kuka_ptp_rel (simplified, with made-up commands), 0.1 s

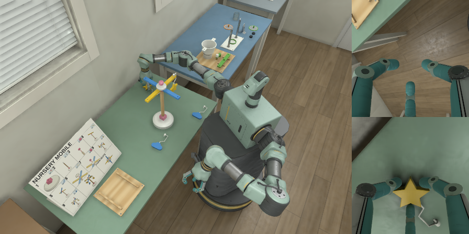R joints 74 85 -75 66 -125 108 -15, 355 -701 15, 0 0 -100, -77 63 0, 51, tips 0 -26 147, 23 13 147, -41 24 147. L joints 119 45 -104 127 -121 93 -95, 471 177 163, 42 -3 -91, -79 -50 -35, 46, tips 0 31 147, 27 -15 147, -27 -16 147. Torso joints 162. Base. Camera 758 559 1298, -28 -55 -79, -89 45 0

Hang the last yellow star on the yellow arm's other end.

R: PTP_REL {A1 -0.02, A2 -0.02, A3 0.00, A4 -0.08, A5 0.03, A6 -0.02, A7 -0.04}
R: GRIP(40.0)
L: PTP_REL {A1 0.01, A2 -0.05, A3 0.00, A4 -0.02, A5 0.00, A6 0.02, A7 0.02}
